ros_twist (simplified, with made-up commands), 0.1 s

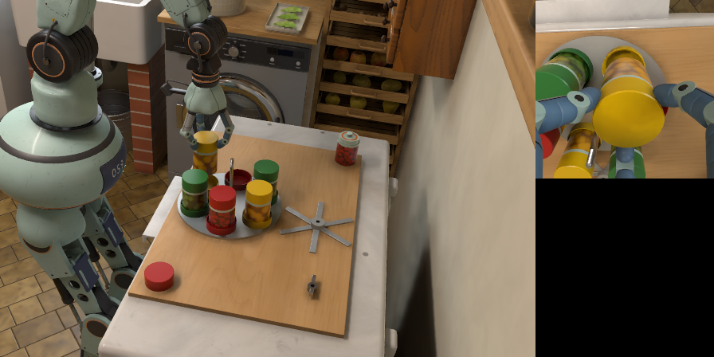R 332 -31 157, 0 0 -100, 53 85 1, 50, tips 0 -30 145, 30 18 146, -30 17 146. Base. Camera 632 -1138 885, -11 80 -59, 98 18 8

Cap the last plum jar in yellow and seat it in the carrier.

twist: {linear: {x: 0.005, y: -0.014, z: -0.101}, angular: {x: 0.00, y: 0.00, z: 0.00}}
gripper: {position: 0.035}
thumb: {thumb_x: 0.000, thumb_y: 0.000, thumb_z: 0.000}
index: {index_x: 0.000, index_y: 0.000, index_z: 0.000}
middle: {middle_x: 0.000, middle_y: 0.000, middle_z: 0.000}
cmd_vel: {linear: {x: 0.000, y: 0.000}, angular: {z: 0.00}}
